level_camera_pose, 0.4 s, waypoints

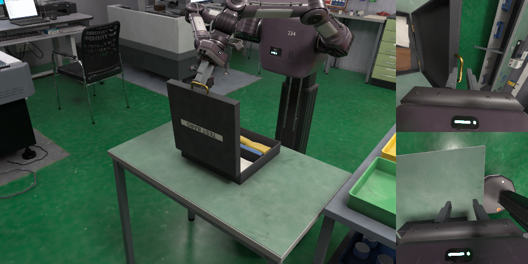R 31 667 1536, 0 100 0, 67 0 74, 52. L 14 391 1074, -40 80 -44, -52 -60 -61, 21. Base. Camera 797, 1 48 88, 100 -1 0
R508667634500600500567500574052 L504598519460580456448440439021 B500500500

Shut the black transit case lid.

L502600517
